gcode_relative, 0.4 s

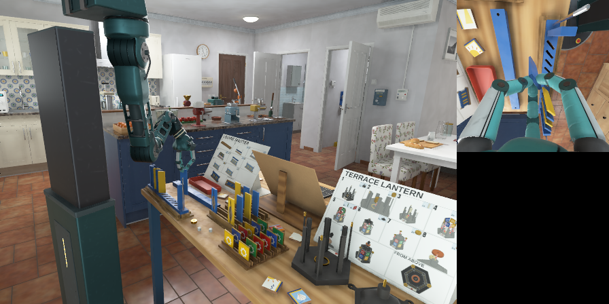R 398 120 185, -3 -4 -100, -73 68 0, 4, tips 0 -8 151, 13 8 153, -6 4 151. Base. Camera -419 -825 589, 75 62 -25, 64 -77 2

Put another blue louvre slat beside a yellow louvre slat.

G91 G1 X-21.7 Y83.8 Z-0.4 A-0.2 B0.7 C9.5 S0.0
